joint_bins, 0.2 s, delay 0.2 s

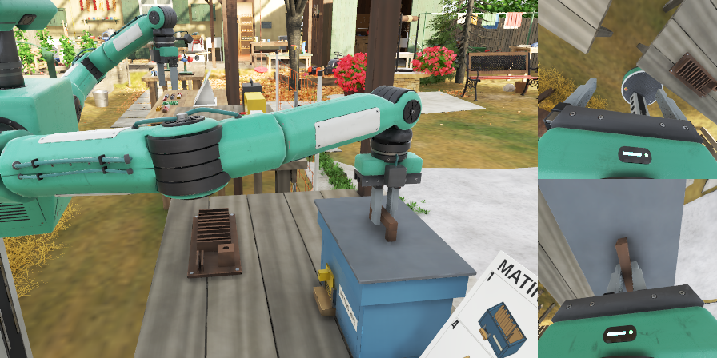R joints 99 32 -95 52 -84 95 -65, 773 -340 226, 0 0 -100, 100 -9 0, 16. L joints 164 81 -129 116 115 -116 57, 382 461 381, 0 0 -100, 34 -94 0, 110. Torso joints 610. Base. Camera 410 -1004 576, 20 92 -35, 98 -21 -1

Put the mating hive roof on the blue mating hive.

127 128 128 128 128 128 128 78 128 128 128 128 128 128 128 255 128 128 128 128
